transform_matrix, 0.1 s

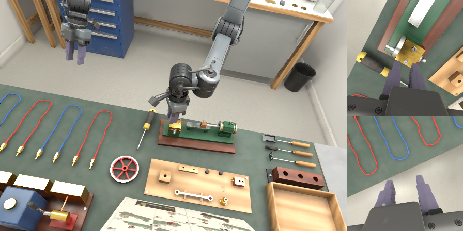R 357 -280 201, 42 0 -91, 0 -100 0, 40. L 381 157 122, 0 -1 -100, 78 63 0, 19. Base. Camera 858 271 768, -60 -14 -79, -38 91 13
right matrix: 0.907 -0.001 0.421 0.357 -0.002 -1.000 0.002 -0.280 0.421 -0.002 -0.907 0.201; gripper: 0.040
left matrix: -0.631 0.776 0.000 0.381 0.776 0.630 -0.007 0.157 -0.006 -0.005 -1.000 0.122; gripper: 0.019
base: 0.000 0.000 0.000

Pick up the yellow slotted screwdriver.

left matrix: -0.859 0.511 0.000 0.381 0.511 0.859 0.002 0.158 0.001 0.001 -1.000 0.143; gripper: 0.053
